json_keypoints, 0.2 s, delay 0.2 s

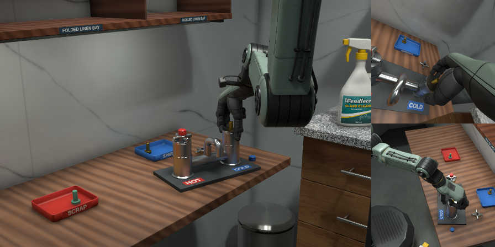R 393 -447 113, 0 0 -100, 75 -67 0, 64, tips 20 15 148, 31 97 150, 8 97 150, -13 48 80. Camera -122 720 517, 48 -83 -29, -87 -49 -1
{"arm": {"points": [393.6, -446.9, 233.0, 362.0, -419.0, 113.1, 424.4, -474.9, 113.0], "thumb": [19.5, 14.6, 148.5], "index": [30.9, 97.4, 150.2], "middle": [7.9, 97.5, 149.9], "ring": [-13.4, 48.1, 80.0]}}

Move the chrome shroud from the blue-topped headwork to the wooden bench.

{"arm": {"points": [393.5, -446.7, 233.2, 366.8, -423.2, 113.2, 419.6, -470.5, 113.1], "thumb": [19.6, 21.5, 148.5], "index": [30.8, 90.4, 150.2], "middle": [7.9, 90.4, 149.9], "ring": [-13.4, 48.1, 80.3]}}
